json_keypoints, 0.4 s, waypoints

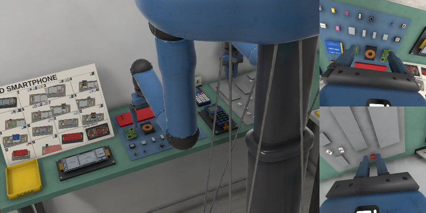R 588 -229 35, 6 -1 -100, 17 99 0, 24. L 373 239 82, 0 0 -100, 0 100 0, 94. Base. Camera -842 538 1006, 79 -23 -57, -34 -94 -9
{"right": {"points": [580.6, -227.4, 154.6, 584.6, -250.1, 34.9, 592.0, -207.0, 34.9]}, "left": {"points": [373.4, 239.1, 202.2, 373.3, 296.2, 82.2, 373.3, 182.2, 82.2]}, "base": [0.0, 0.0, 0.000]}

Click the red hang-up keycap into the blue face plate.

{"right": {"points": [580.3, -226.9, 138.3, 583.7, -249.7, 18.5, 592.2, -206.8, 18.6]}, "left": {"points": [373.0, 239.0, 202.6, 373.0, 296.1, 82.6, 373.0, 182.1, 82.6]}, "base": [0.2, 0.0, 0.000]}
